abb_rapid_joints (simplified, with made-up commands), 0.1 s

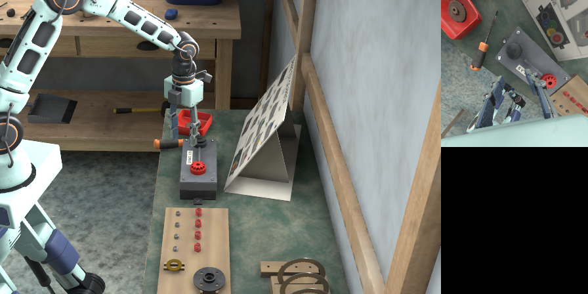R joints -50 30 -11 98 7 53 -32, 407 331 121, -1 -1 -100, 93 -38 0, 56. Torso joints 366. Base. Camera 799 -1054 1051, -16 81 -56, 98 22 3
MoveAbsJ [-49.5,29.8,-10.9,98.2,6.8,53.2,-31.9], v10, fine, tool0;
g_MoveTo 56.0;
Set_torso [366.1];
Set_base [0.0,0.0,0.0];

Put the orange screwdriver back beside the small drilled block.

MoveAbsJ [-58.6,31.9,-15.7,97.0,10.6,53.1,-11.4], v400, fine, tool0;
Set_base [-0.1,0.1,0.0];
